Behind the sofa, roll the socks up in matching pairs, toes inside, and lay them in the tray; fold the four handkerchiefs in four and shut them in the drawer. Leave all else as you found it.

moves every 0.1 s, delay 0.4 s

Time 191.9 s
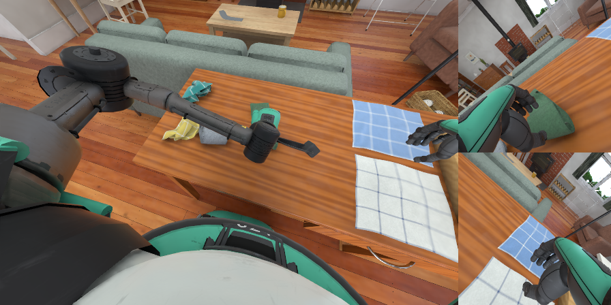C562 R627598299500600500527500596040t515519624i521574625m504574625r488575621l472577609e618557192 L530607325508596526472527408044t515483624i521424626m504424626r487423622l473421609e437549314 E515555

L501515502503500498500e504508498
hold
hold
hold
L500501501t500498501i500504500m500503500r500504500l500504500
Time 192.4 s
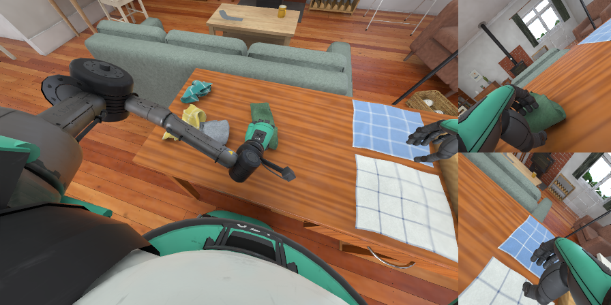C562 R627598299500600500527500596040t515519624i521574625m504574625r488575621l472577609e618557192 L528617323517590540464543417044t515483624i521424626m504424626r487423622l473421609e436555312 E515555

Lt500495501i500506500m500506500r500506500l500506500
L501502502t500495500l500506500
L501502503t500495500i500506500m500506500r500506500l500506500
L501502502501500500500t500495500i500506500m500506500r500506500l500505500
L501502502t500496500i500506500m500506500r500506500l500505500
Lt500495500i500506500m500506500r500506500l500505500
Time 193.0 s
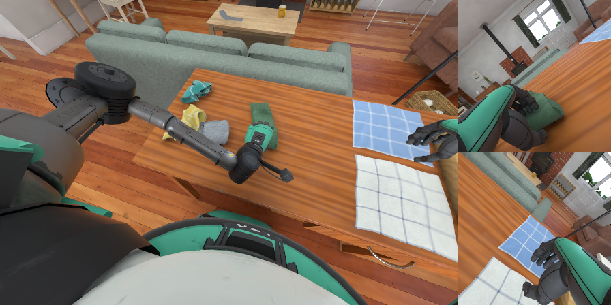C562 R627598299500600500527500596040t515519624i521574625m504574625r488575621l472577609e618557192 L529619324518589541465545418039t515480625i521427626m504426626r487426622l473424609e437555312 E515555

L500502502t500495500i500507500m500506500r500506499l500505500
L500502502t500495500i500507500m500506500r500506499l500505500
L501502502t500495499i500507499m500506499r500506500l500505500
Lt500495500i500508499m500507499r500505500l500505500
L500502501t499495500i500508499m500507499r501505500l500505500
